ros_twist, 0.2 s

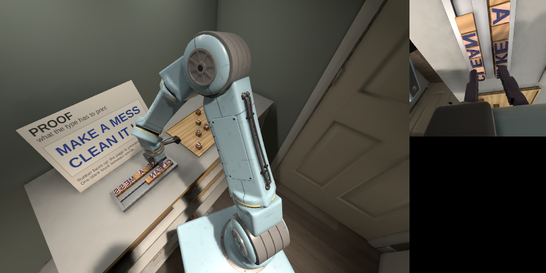R 410 222 74, -1 0 -100, 87 50 0, 34. Head -18 49. Camera 14 160 646, 63 -21 -75, -31 -95 0

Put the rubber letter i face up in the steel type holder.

twist: {linear: {x: 0.173, y: -0.188, z: 0.003}, angular: {x: 0.00, y: 0.00, z: 0.00}}
gripper: {position: 0.034}
head: {pan: 0.00, tilt: 0.00}
